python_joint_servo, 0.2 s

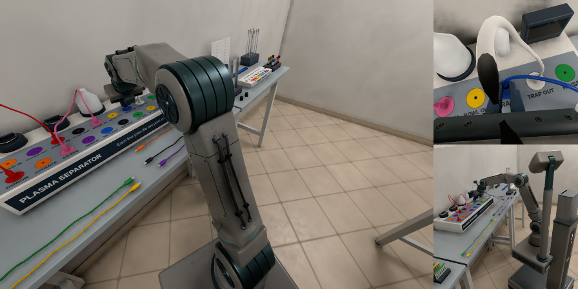R joints -7 19 6 85 -1 36 0, 697 139 115, 63 16 -76, 23 -97 -2, 12. Torso joints 285. Base. Camera -4 110 451, 64 -35 -69, -49 -87 0
arm.servo_j([-0.128, 0.333, 0.102, 1.479, -0.019, 0.630, 0.002])
arm.gripper.move(0.012)
torso.move(0.285)
base.move(0.000, 0.000, 0.000)

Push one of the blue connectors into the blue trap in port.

arm.servo_j([-0.127, 0.336, 0.102, 1.492, -0.019, 0.615, 0.001])
arm.gripper.move(0.000)
